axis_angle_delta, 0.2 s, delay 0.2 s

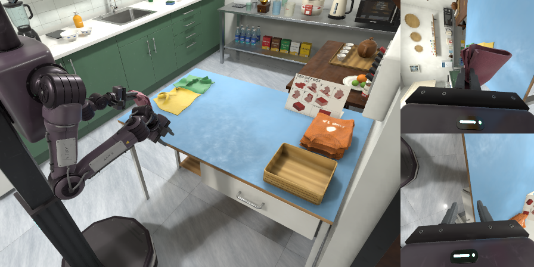R 397 -236 980, 46 0 -89, 89 0 46, 46. L 501 105 1032, 95 -1 -31, -31 0 -95, 9. Base. Camera -169 -967 1739, 56 53 -63, 65 -76 -6

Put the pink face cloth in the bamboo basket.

right position: 0.1 0.0 0.0; rotation: 0.49 0.86 0.14 0.1
left position: 0.1 0.0 0.0; rotation: 0.32 0.95 -0.01 0.3; gripper: 0.5
base: 6.9 -1.3 -9.4
